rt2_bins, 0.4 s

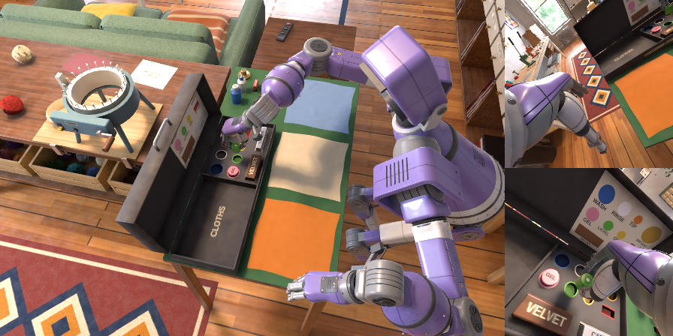R 631 11 101, -1 0 -100, 100 -9 -1, 23, tips 15 26 124, 25 64 126, 7 64 125, -10 43 56. L 325 483 208, 0 0 -100, -100 0 0, 96, tips 15 12 123, 21 -106 124, 4 -106 125, -13 -107 122. Base. Camera 401 717 1096, 13 -53 -84, -98 -18 -4

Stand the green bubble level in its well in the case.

0 129 132 101 128 128 128 233 128 128 128 128 128 128 128 128 128 128 128 128 128 128 128 128 128 128 0 128 128 128 128 128 128 128 128 128 128 128 128 128 128 128
